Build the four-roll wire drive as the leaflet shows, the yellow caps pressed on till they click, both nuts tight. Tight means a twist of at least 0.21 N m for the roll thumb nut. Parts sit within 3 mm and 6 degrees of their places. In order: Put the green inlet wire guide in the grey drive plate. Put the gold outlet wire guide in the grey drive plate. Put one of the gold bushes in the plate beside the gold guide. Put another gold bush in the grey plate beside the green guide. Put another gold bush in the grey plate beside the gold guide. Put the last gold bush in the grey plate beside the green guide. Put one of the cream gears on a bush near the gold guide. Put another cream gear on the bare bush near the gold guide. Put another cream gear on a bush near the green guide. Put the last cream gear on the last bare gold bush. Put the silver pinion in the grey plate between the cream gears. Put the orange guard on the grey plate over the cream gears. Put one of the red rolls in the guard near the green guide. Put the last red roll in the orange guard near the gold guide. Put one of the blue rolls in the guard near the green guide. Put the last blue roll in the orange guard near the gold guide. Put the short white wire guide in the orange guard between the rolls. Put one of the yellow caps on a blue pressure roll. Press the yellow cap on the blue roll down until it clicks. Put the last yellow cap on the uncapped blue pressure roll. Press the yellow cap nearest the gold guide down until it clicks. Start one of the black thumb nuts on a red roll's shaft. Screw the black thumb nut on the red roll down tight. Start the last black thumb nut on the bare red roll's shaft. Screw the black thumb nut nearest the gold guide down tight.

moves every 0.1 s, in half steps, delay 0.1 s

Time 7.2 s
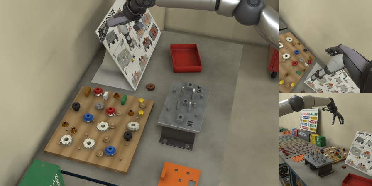C545 R481687497500600500404500529081t513490603i518589604m503590605r489590602e578647481

R501562498e501556503
R501556498e499554502
R501546498e500550500
R504544497e500548500
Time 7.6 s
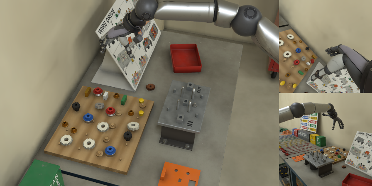C545 R481697497500600500404500529081t513490603i518589604m503590605r489590602e578656481

R504548497e500550500
R502548496e500554500
R501550498e500554500
R501550498e500552500
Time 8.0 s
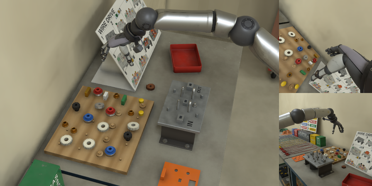C545 R481707496500600500404500529081t513490603i518589604m503590605r489590602e578665481

R502548496e500550500
R502546496e500550500
R502544496e500550500
R503538499e498548499
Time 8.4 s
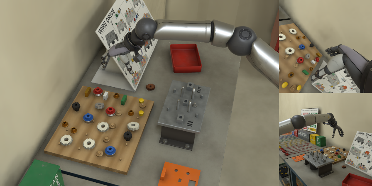C545 R481716496500600500404500529081t513490603i518589604m503590605r489590602e578675481

R503524499e499538497
Re498520499
R502500496
hold
